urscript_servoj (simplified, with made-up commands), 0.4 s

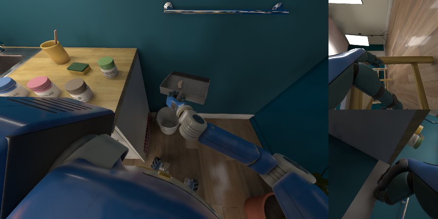R joints 45 22 -69 123 -11 -64 -15, 478 139 881, 94 4 -33, -5 100 0, 17, tips 16 31 124, 22 62 125, 4 63 125. L joints -53 24 -25 92 24 -100 145, -219 218 510, -54 -52 -66, 81 -53 -25, 96, tips 15 12 123, 21 -106 124, 4 -106 125. Torso joints 513. Base. Camera 116 33 1292, 51 27 -82, 47 -88 0
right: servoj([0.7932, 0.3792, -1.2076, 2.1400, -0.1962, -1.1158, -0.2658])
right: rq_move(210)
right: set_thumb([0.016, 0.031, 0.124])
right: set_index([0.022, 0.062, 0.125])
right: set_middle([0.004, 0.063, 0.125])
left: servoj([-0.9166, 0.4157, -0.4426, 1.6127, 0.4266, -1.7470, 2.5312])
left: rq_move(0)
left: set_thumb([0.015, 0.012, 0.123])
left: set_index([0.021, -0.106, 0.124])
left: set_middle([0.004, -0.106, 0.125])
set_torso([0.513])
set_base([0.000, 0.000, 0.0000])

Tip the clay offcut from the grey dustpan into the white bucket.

right: servoj([0.7921, 0.3774, -1.2112, 2.1427, -0.2072, -1.1173, -0.2676])
right: rq_move(251)
right: set_thumb([0.017, 0.053, 0.116])
right: set_index([0.021, 0.050, 0.121])
right: set_middle([0.005, 0.056, 0.122])
left: servoj([-0.9168, 0.4162, -0.4425, 1.6108, 0.4269, -1.7438, 2.5293])
set_base([0.072, -0.035, 0.2117])
